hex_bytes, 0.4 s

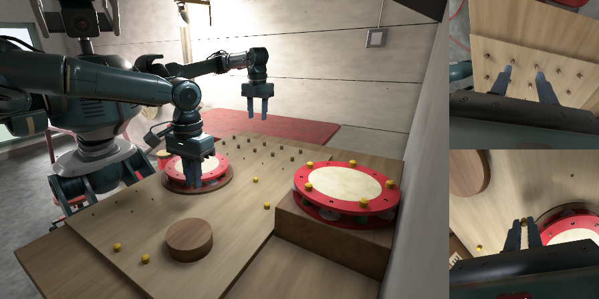R -89 299 508, 0 100 -1, -80 1 60, 13. L 111 255 898, 0 100 0, 80 0 -60, 46. Base. Camera 376, -2 40 92, 100 5 0

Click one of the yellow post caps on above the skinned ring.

56CB3573F800800800FFF80080080080080080095B800800800
